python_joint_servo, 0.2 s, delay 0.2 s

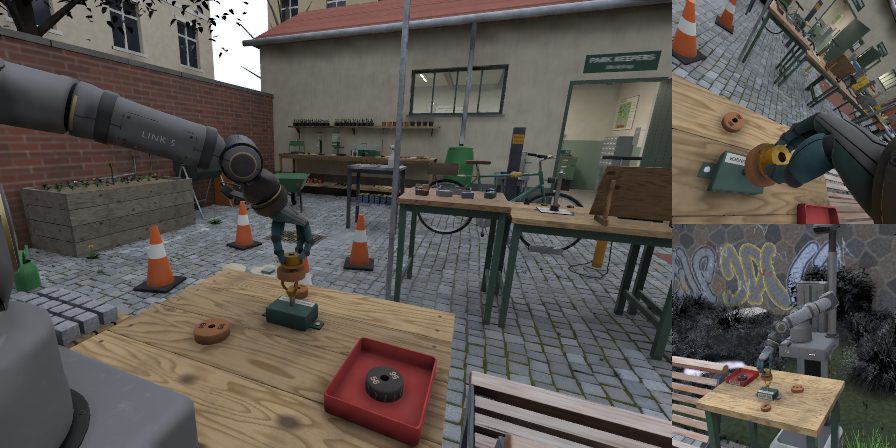R joints 111 -64 98 115 83 38 -22, 523 8 140, -1 2 -100, 89 -45 -2, 23, tips 14 21 104, 19 56 105, 4 57 105. Torso joints 580. Base. Camera -1 -298 361, 90 36 -25, 38 -92 2
arm.servo_j([1.935, -1.110, 1.719, 2.004, 1.446, 0.666, -0.384])
arm.gripper.move(0.023)
arm.move_thumb(0.014, 0.021, 0.104)
arm.move_index(0.019, 0.056, 0.105)
arm.move_middle(0.004, 0.057, 0.105)
torso.move(0.580)
base.move(0.000, 0.000, 0.000)

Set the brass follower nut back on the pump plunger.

arm.servo_j([2.047, -1.412, 1.636, 1.555, 0.838, 1.214, 1.156])
arm.gripper.move(0.008)
arm.move_thumb(0.015, 0.038, 0.099)
arm.move_index(0.017, 0.044, 0.102)
arm.move_middle(0.004, 0.050, 0.103)
